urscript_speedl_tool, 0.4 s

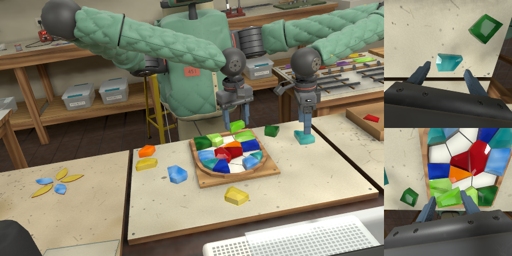R 86 489 1012, 0 100 0, -93 0 -36, 58. L 304 513 994, 0 100 -1, 11 1 99, 81. Camera 1371, -6 43 90, 99 13 0

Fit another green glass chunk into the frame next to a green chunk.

speedl(in_tool([-0.062, -0.065, 0.013, -0.01, 0.00, 0.52]), a=5) # right
rq_move(143) # right
speedl(in_tool([0.000, 0.000, 0.000, 0.00, 0.00, 0.00]), a=5) # left
rq_move(67) # left
